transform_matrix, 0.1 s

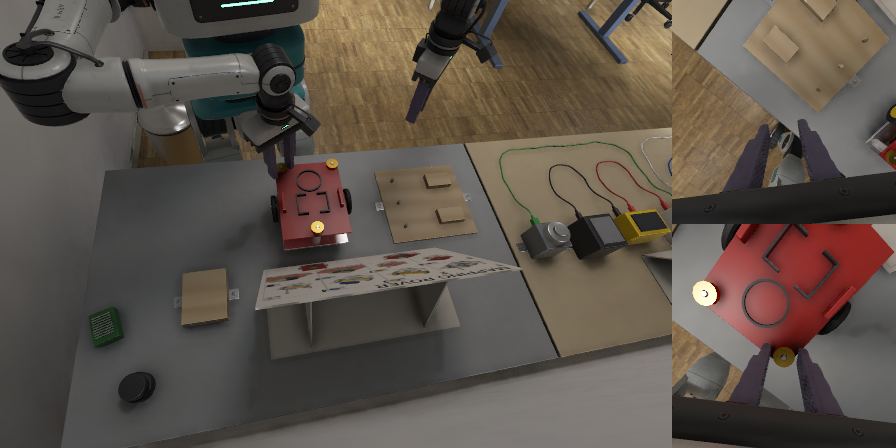R 351 -9 110, 0 1 -100, 36 -93 -1, 36. L 340 330 183, 0 0 -100, 62 -78 0, 38. Base. Camera 813 -123 736, -40 25 -88, 37 93 10
right matrix: 0.934 0.357 -0.004 0.351 0.357 -0.934 0.006 -0.009 -0.002 -0.007 -1.000 0.110; gripper: 0.036
left matrix: 0.783 0.622 0.001 0.340 0.622 -0.783 0.004 0.330 0.003 -0.003 -1.000 0.183; gripper: 0.038
base: 0.000 0.000 0.000

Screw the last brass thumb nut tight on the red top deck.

right matrix: 0.919 0.395 0.002 0.351 0.395 -0.919 -0.001 -0.009 0.001 0.002 -1.000 0.110; gripper: 0.000
